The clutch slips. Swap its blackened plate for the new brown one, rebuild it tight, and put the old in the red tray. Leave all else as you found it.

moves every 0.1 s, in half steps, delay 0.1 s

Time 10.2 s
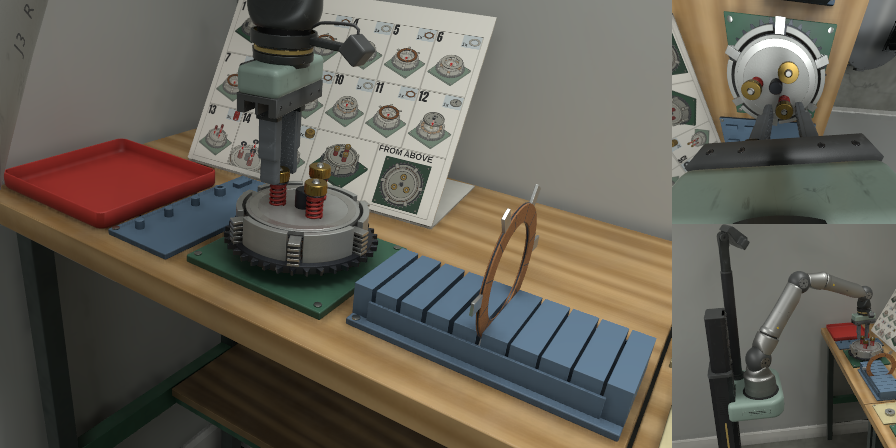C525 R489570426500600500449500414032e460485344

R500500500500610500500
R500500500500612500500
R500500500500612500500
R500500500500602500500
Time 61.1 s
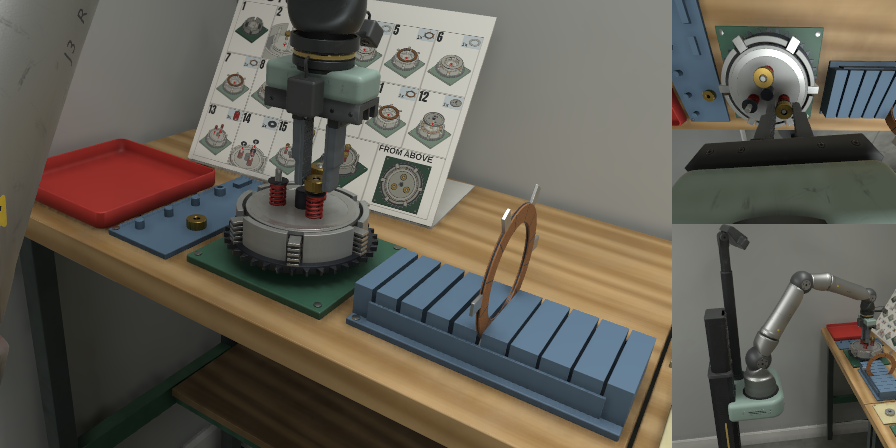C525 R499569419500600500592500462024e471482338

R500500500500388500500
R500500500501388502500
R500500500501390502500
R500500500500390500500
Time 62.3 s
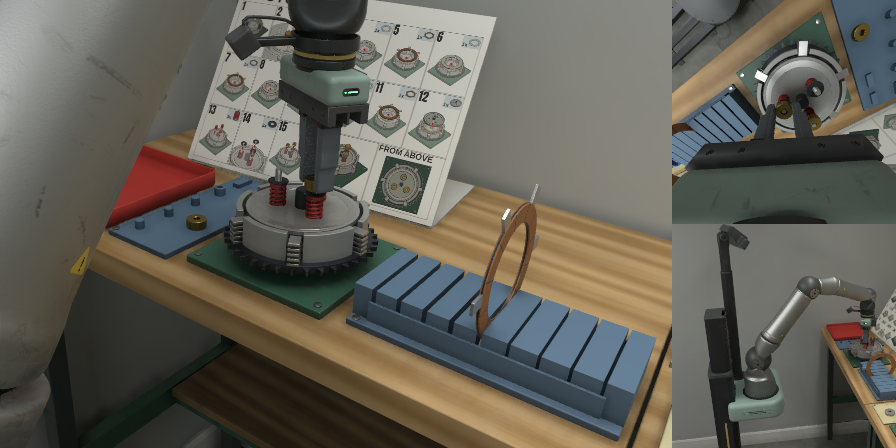C525 R499569419500600500442500581024e487484333

R500500500500390500500
R500498500500416500500
R500496500500460500500
R500494500
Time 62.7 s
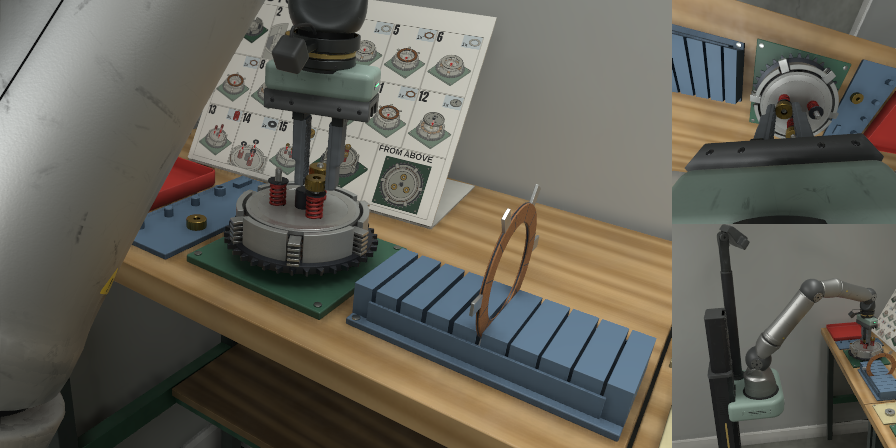C525 R499568419500600500403500525024e493485332

hold
hold
hold
R498492501
R496482501500508500500
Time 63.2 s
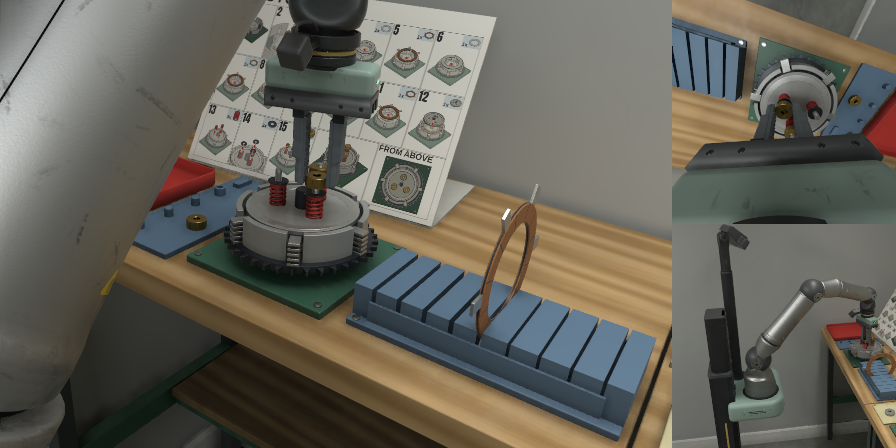C525 R499568419500600500403500523024e493485332

R481474504500544500500
R461474508500584500500
R442484512500602500500
R430496516500608500500
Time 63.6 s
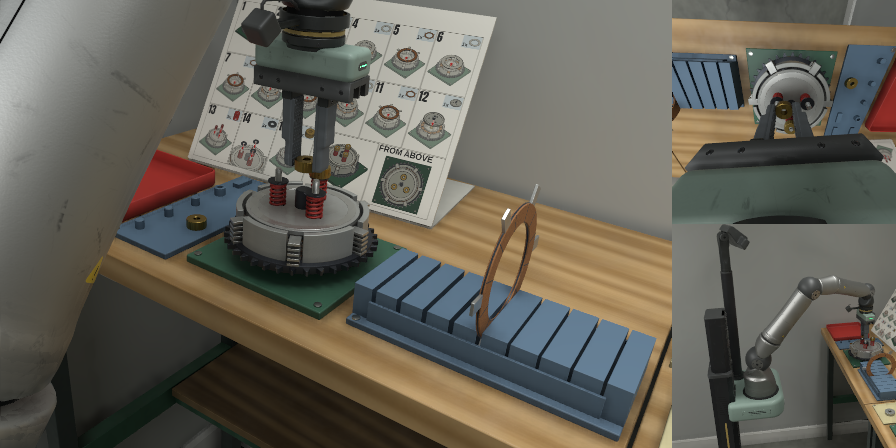C525 R495563420500600500416500555024e488483332

R421506518500610500500
R417510518500612500500
R419514517500612500500
R421518518500610500500
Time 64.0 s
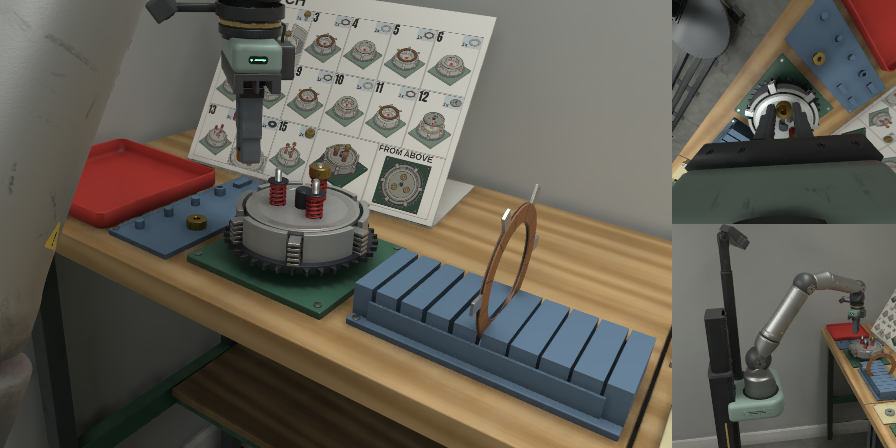C525 R478564424500600500485500599024e477482336

R430524516500610500500
R441532514500612500500
R454544511500612500500
R463554507501610502500
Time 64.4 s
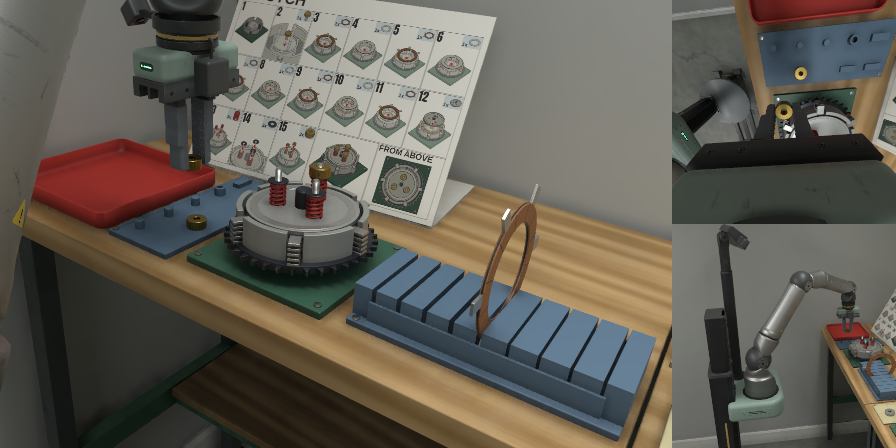C525 R462569427500600500565500576024e467483341

R476564505501608502500
R487566502500604500500
R494562502500590500500
R498556501500572500500
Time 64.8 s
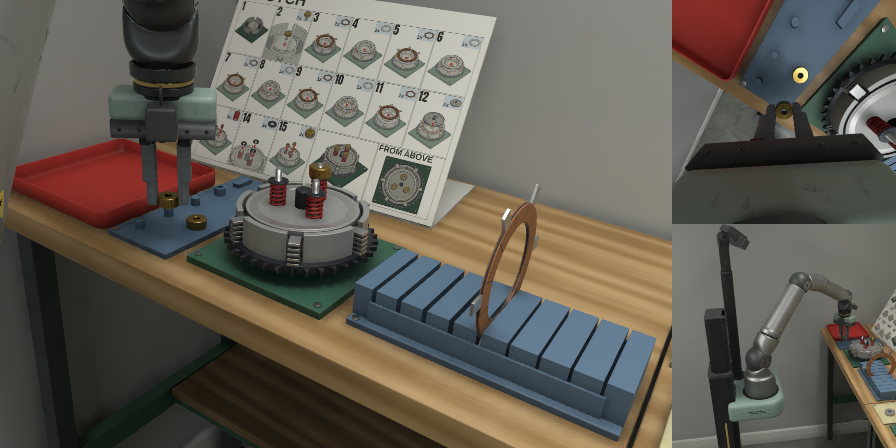C525 R456583429500600500600500503024e460486346

R500540500500542500500
R499526498
R502512499
R501504502500500500500
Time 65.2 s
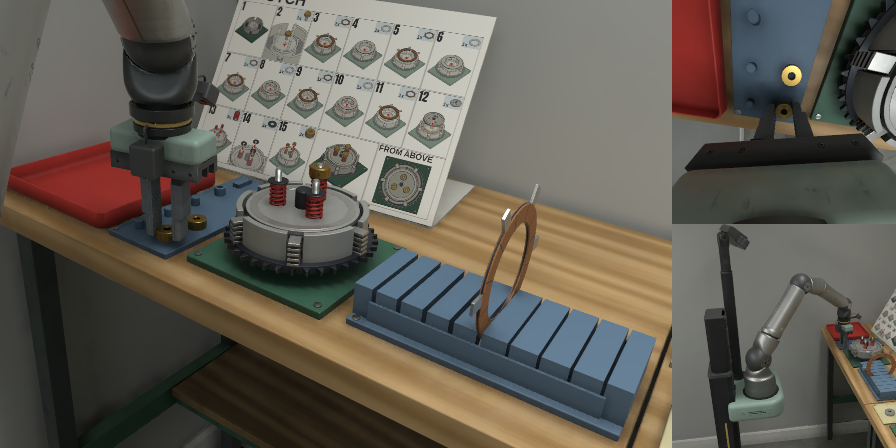C525 R456592428500600500595500468024e457489350

hold
hold
R500502500500500500510
R500502500500500500508
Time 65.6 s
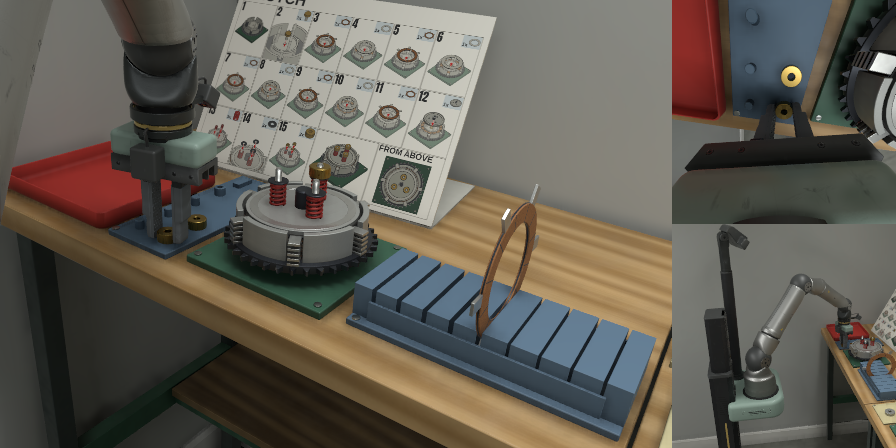C525 R456593429500600500595500468024e457489350

hold
hold
R500494500500506500500
R500466500500540500500
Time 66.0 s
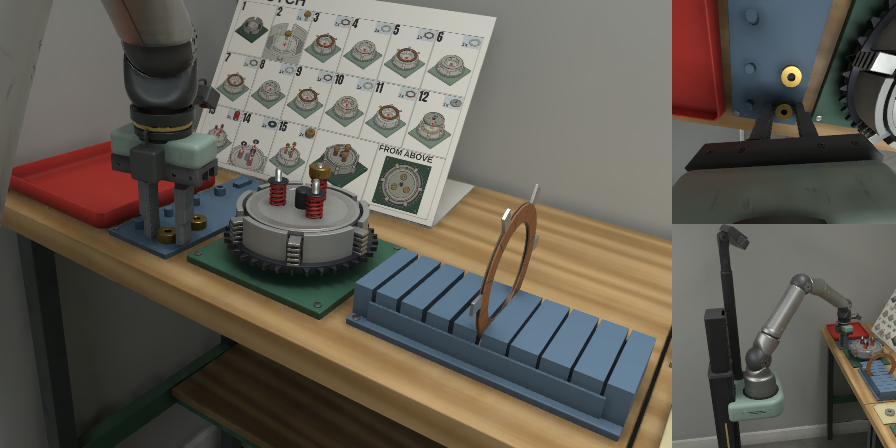C525 R456593429500600500595500468032e457489350

R500438500500576500500
R504424499500596500500
R513424501500604500500
R523432501500608500500
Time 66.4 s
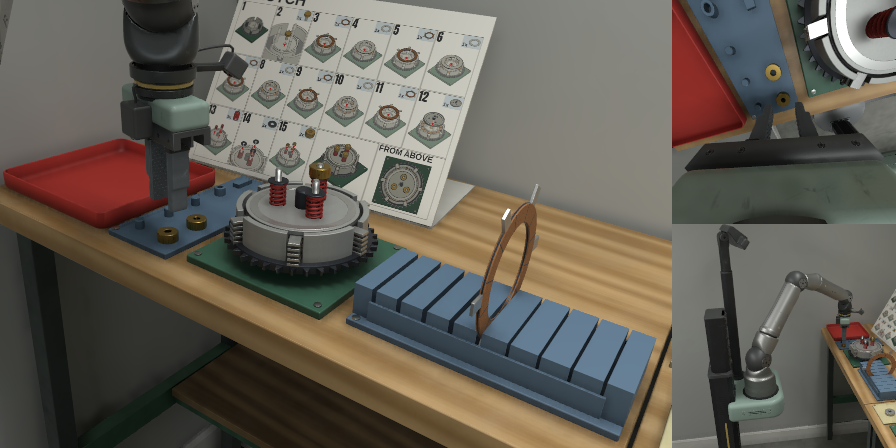C525 R457579429500600500560500420032e453486346

R532442504500608500500
R548454505500608500500
R558464505500608500500
R571474505500608500500
